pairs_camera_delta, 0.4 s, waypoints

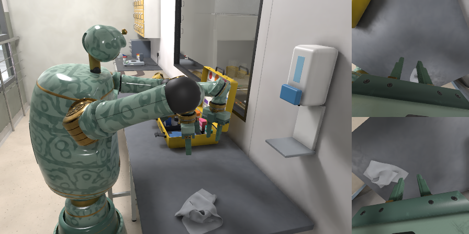R 48 124 990, 5 92 39, 0 -39 92, 34. L 160 83 1101, -8 94 34, 76 28 -59, 34. Base. Camera 663, 3 -92 -38

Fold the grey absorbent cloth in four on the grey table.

R: position x=+0 y=-1 z=+2 rotation rx=-0.2 ry=+0.0 rz=+0.0 | L: position x=+0 y=-1 z=+2 rotation rx=-0.2 ry=+0.0 rz=-0.1 | base forward=+2 left=-16 turn_left=-0.4
